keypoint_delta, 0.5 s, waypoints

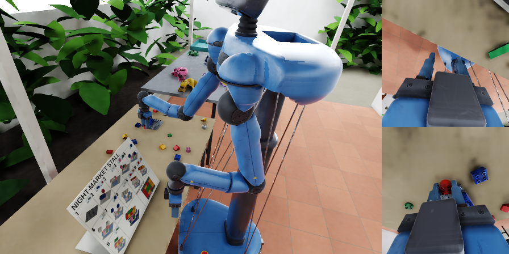R -275 851 1283, 0 100 0, -75 0 66, 30. L -26 812 591, 0 100 0, -1 0 100, 50. Base. Camera 898, 3 55 83, 100 -5 0

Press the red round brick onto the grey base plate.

R569495572483500526519500474 L500500500 B500500500
